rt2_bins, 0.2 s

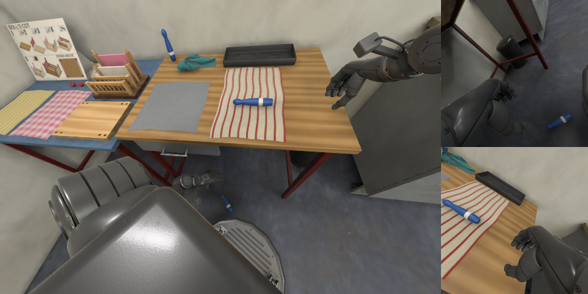R 599 47 914, -9 14 -99, 85 52 0, 42, tips 15 18 124, 21 75 126, 4 75 126, -12 76 122, -27 78 109. L 261 322 432, 8 -3 -100, -93 35 -9, 60, tips 15 -9 124, 21 -84 125, 4 -84 125, -13 -85 122, -28 -86 109. Base. Head 40 49. Camera 138 51 1238, 35 42 -84, 63 -76 -12

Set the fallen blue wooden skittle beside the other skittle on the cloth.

0 128 128 129 128 128 128 143 128 128 128 128 128 128 128 128 128 128 128 128 128 128 128 128 128 125 128 128 128 95 128 128 128 128 128 128 128 128 128 128 128 128 128 128 128 128 128 128 128 128
